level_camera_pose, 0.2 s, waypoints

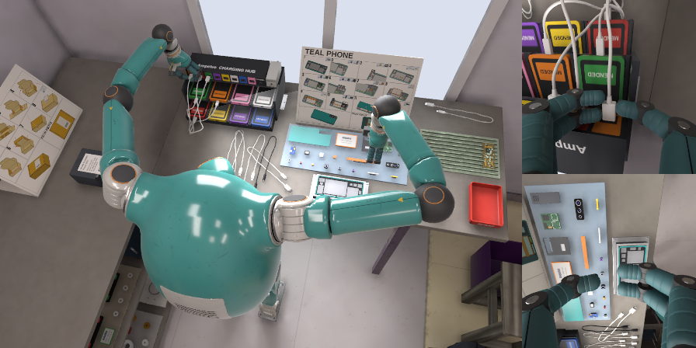R 257 1154 674, -1 100 -1, -21 -1 -98, 18, tips 0 -18 129, 12 17 130, -12 17 131. L -388 1208 1081, 19 98 -1, -95 18 27, 13, tips 0 16 129, 12 -13 130, -12 -15 130. Base. Camera 1348, -8 88 47, 100 9 0
R564789419499600499479499402018t500500500i500500500m500500500 L403802520519598499405518527013t500500500i500500500m500500500 B500500500

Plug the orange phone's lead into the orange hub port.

R564789418499600499479499402017m500501500 L403798518519598499405519527024t500505501i500493501m500495500
